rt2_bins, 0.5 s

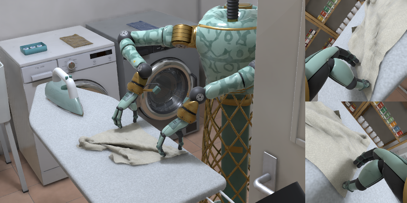R 322 -342 904, 0 0 -100, 78 -63 0, 49, tips 13 8 105, 18 70 105, 3 70 105. L 464 -134 901, -1 0 -100, -67 74 1, 49, tips 13 -8 104, 18 -70 105, 3 -70 105. Camera 1613 223 1642, -85 -30 -42, -31 95 -6

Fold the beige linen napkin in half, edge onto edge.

0 126 129 116 128 128 126 99 128 128 128 128 128 128 128 128 128 124 128 118 126 126 126 99 128 128 128 128 128 128 128 128 128
